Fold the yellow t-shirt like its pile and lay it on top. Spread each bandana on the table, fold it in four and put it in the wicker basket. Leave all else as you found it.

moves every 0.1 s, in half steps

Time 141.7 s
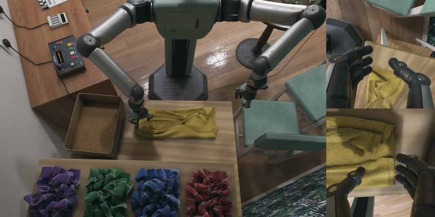C568 R466804356499600500400499503057t500462645i523537646m500536646r477537646e420694402 L605781373500600500515500401030t500525645i523477647m500477646r477477646e653684423

L500498502
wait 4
L498498502
hold
hold
R500498500500504500500t500501500i500499500m500499500r500499500
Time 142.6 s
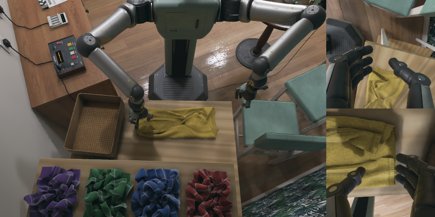C568 R466804356499600500400499503057t500462645i523537646m500536646r477537646e420694402 L605781373500600500515500401030t500525645i523477647m500477646r477477646e653684423

R500496498500510500500t500504500i500496500m500496500r500496500
R502494496502516502500t500505500i500495500m500495500r500495500
R502492494504522502500r500495500
R502492492504528502500t500502500i500499500m500499500r500499500
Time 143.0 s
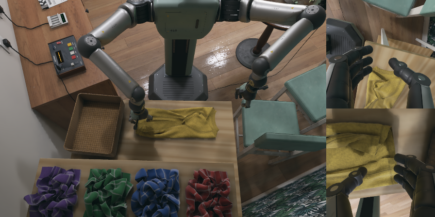C568 R467803355498600502401498514050t500465645i523533646m500533646r477533646e422695400 L605781373500600500515500401030t500525645i523477647m500477646r477477646e653684423

R500492490504532502500t500506499i500498500m500498500r500498500
R500492488504534500500t500500501i500501500m500500501r500500501
R502492488504534500500t500503500i500498500m500498500r500498500
R502492490504534502500t500500501i500499500m500499500r500499500
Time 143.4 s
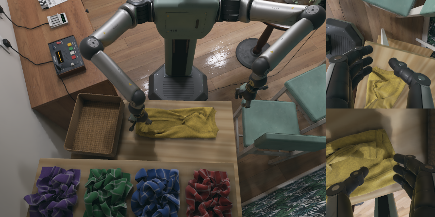C568 R467801352498600506408496539047t500467645i523532646m500532647r477532647e424696399 L605781373500600500515500401030t500525645i523477647m500477646r477477646e653684423

R502492490504534502500
R500494490506536502500
R500496490506536502500
R502496490504534502500
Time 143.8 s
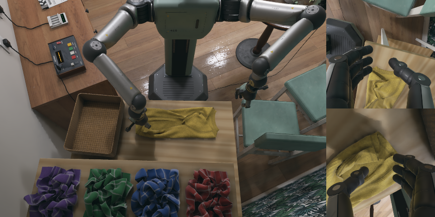C568 R468800349499599511422492562046t500468645i523531646m500531647r477531647e427698396 L605781373500600500515500401030t500525645i523477647m500477646r477477646e653684423

R500496492504534502500
R500498492504534502500
R500498490506534504500
R502500488508532506500e540498481
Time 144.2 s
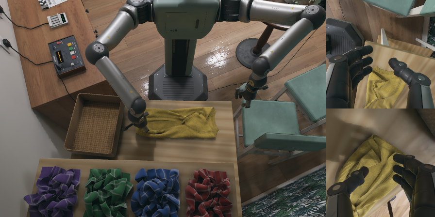C568 R468800347500599514438489578046t500468645i523531646m500531647r477531647e430700394 L605781373500600500515500401030t500525645i523477647m500477646r477477646e653684423

R502500488508532508500e550492479
R502498488508532510500e548498481
R500500490508532510500e548506481
R498502490508532510500e546508483
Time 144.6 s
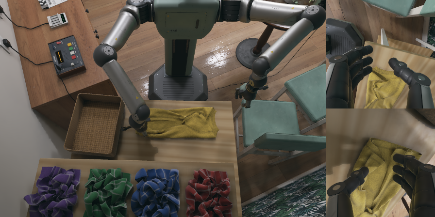C568 R468800344498598521461480590046t500468645i523531646m500531646r477531647e440699391 L605781373500600500515500401030t500525645i523477647m500477646r477477646e653684423

R498504492508534508500e546512483
R500506494508532508500e548516483
R500508496508530508500e548514485
R498518502506522506500
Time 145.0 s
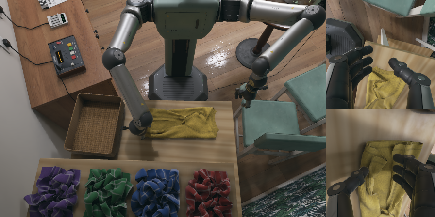C568 R468802342498596529488471595046t500468645i523531646m500531647r477531647e449701388 L605781373500600500515500401030t500525645i523477647m500477646r477477646e653684423

R498530506502512504500 L498498502
R498536510
R498534510
R498522508
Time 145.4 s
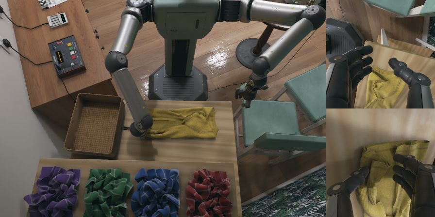C568 R468808343498595530494469595046t500468645i523531646m500531646r477531647e449706387 L605781373500600500515500401030t500525645i523477647m500477646r477477646e653684423

hold
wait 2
Rt500499499
R498500504
R496500504
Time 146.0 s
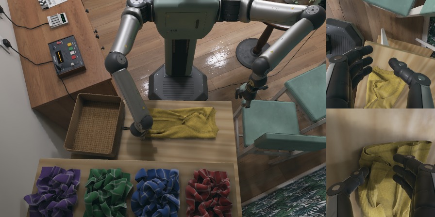C568 R468810344498595530494470595046t500468645i523531646m500531646r477531647e449706387 L605781373500600500515500401030t500525645i523477647m500477646r477477646e653684423

hold
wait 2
Rt500503500i500497500m500497500r500497500
R500500504t500504500i500496500m500495500r500495500
Ri500496500r500495500
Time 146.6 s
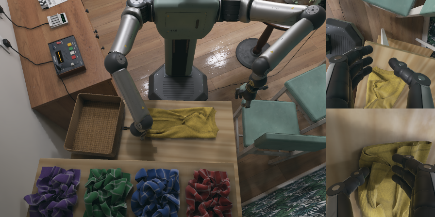C568 R468810344498595530494470595041t500469644i523529646m500528646r477528647e449706387 L605781373500600500515500401030t500525645i523477647m500477646r477477646e653684423

Rt500504500i500496500m500495500r500495500
Rt500504500i500496500m500495500r500495500
Ri500496500m500495500r500495500
Rt500504500i500496500m500495500r500495500
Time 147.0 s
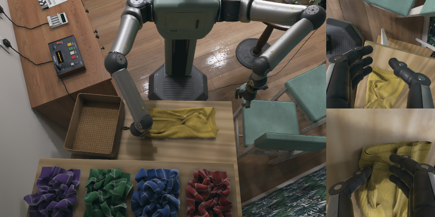C568 R468810344498595530494470595033t500473644i523525646m500523646r477523647e448706387 L605781373500600500515500401030t500525645i523477647m500477646r477477646e653684423

Rt500504500i500496500m500495500r500495500
Ri500496500m500495500r500495500
Rt500504500i500496500m500495500r500495500
Ri500496500m500495500r500495500
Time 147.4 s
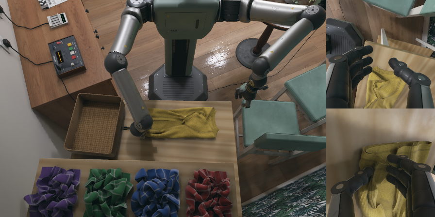C568 R468810344498595530494470595022t500477644i523520646m500517646r477517647e449706387 L605781373500600500515500401030t500525645i523477647m500477646r477477646e653684423

Rt500504500i500496500m500495500r500495500
Ri500496500m500495500r500495500
Rt500503501i500496501m500495500r500495500
Rt500504501i500496501m500495500r500495500
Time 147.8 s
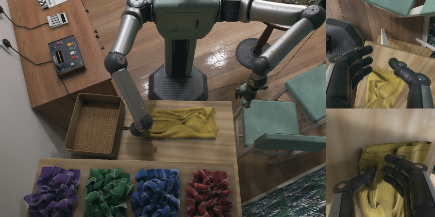C568 R468810344498595530494470595014t500480645i523516647m500512647r477512647e449706387 L605781373500600500515500401030t500525645i523477647m500477646r477477646e653684423

Ri500496500m500495500r500495500
Rt500505500i500494500m500495500r500495500
R498498504t500506500i500494500m500495500r500495500
Ri500495500m500495500r500495500
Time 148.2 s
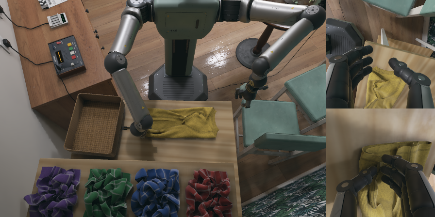C568 R468810344498595530494470595003t500485645i523510647m500506647r477506647e448706387 L605781373500600500515500401030t500525645i523477647m500477646r477477646e653684423

R498500504t500505500i500494500m500495500r500495500
Rt500505500i500494500m500495500r500495500
Rt500506500i500494500
Rt500507500i500494500m500495499
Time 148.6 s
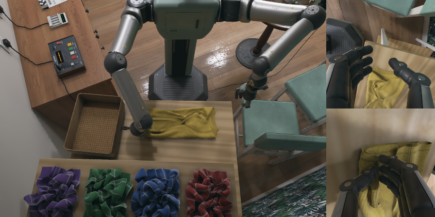C568 R468811344498595530494470595000t500488646i523505647m500505648r477502647e448706387 L605781373500600500515500401030t500525645i523477647m500477646r477477646e653684423

Rt500504498i500498499m500495498r500498499
Rt500508496i500496498m500492496r500496498
R498500506t500512494i500495497m500489495r500495497
Rt500513495i500495498r500495498
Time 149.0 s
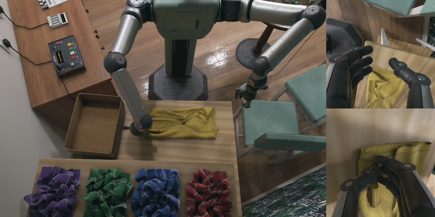C568 R468811345498595530494470595000t500490645i523500646m500506649r477498645e448706387 L605781373500600500515500401030t500525645i523477647m500477646r477477646e653684423

hold
hold
hold
R500500504t500510495
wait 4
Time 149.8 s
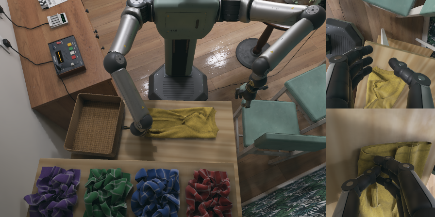C568 R468811345498595530494470595000t500492645i523496644m500507649r477495644e448706387 L605781373500600500515500401030t500525645i523477647m500477646r477477646e653684423

R498494504498500500500
R496488504494500498500
R496484504492500498500
R496482506490500500500
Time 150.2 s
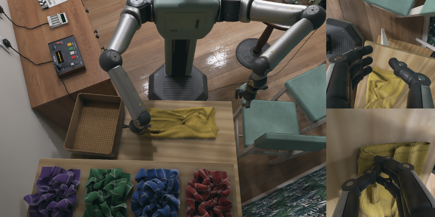C568 R468809345498597526494474596000t500492645i523496644m500507649r477495644e443704389 L605781373500600500515500401030t500525645i523477647m500477646r477477646e653684423

R496482506490500500500
R496480504490500498500
R496480504490500498500
R496482504490500498500
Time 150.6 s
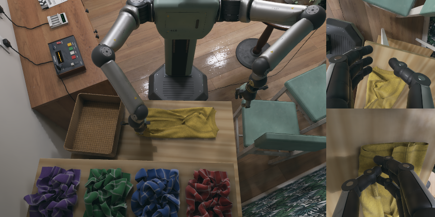C568 R467805346499598519494481598000t500493645i523496644m500507649r477495644e436700392 L605781373500600500515500401030t500525645i523477647m500477646r477477646e653684423

R496484504490500498500
R498486504492500500500
R498492502496500500500
hold
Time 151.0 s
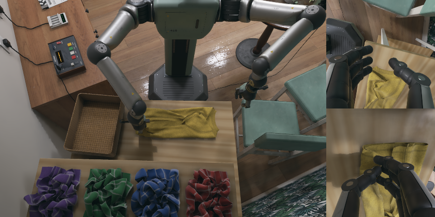C568 R467803346499599514494486599000t500493645i523496644m500507649r477495644e432698394 L605781373500600500515500401030t500525645i523477647m500477646r477477646e653684423

hold
hold
R498494504496500500500
R496488504492502500500
R492486506488502500500
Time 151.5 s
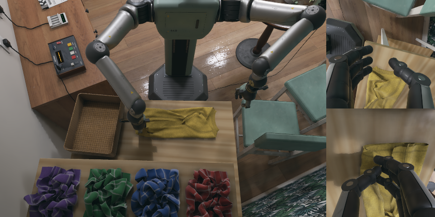C568 R466802346499599512494488599000t500493645i523496644m500507649r477495644e430697395 L605781373500600500515500401030t500525645i523477647m500477646r477477646e653684423

R492486508484502498500
R492486510482504498500
R494488510480504498500
R494492512480504500500
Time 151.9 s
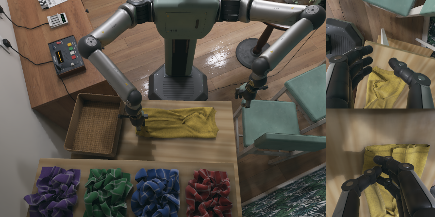C568 R465799347500600498497502600000t500493645i523496644m500507649r477495644e421696401 L605781373500600500515500401030t500525645i523477647m500477646r477477646e653684423

R494494512480504500500
R494498514480504498500
R494502516480502498500
R492506518482502500500
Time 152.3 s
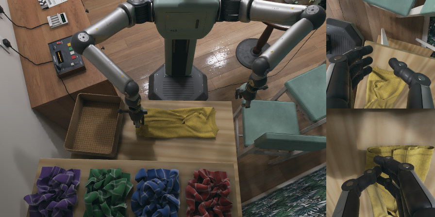C568 R463799349500598482499518598000t500493644i523496644m500508649r477495644e413696407 L605781373500600500515500401030t500525645i523477647m500477646r477477646e653684423

R494510518482502500500e474506520
R496518520480502498500e478508518
R496522522480502498500e476516518
R496524526482502500500e476526516
